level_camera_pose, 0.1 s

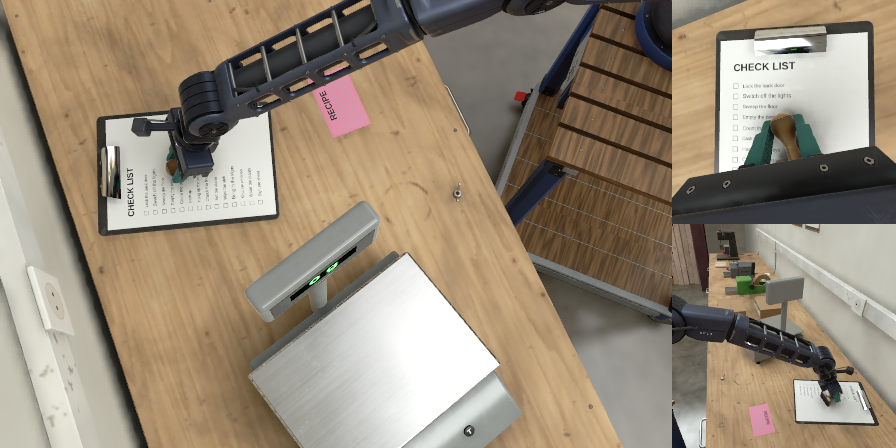R -275 1192 424, -40 91 -13, -31 0 95, 30. Camera 2115, 1 97 26, 100 -1 0
R431798356460591487469500595030

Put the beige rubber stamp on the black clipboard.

R431799356460591487469500595026
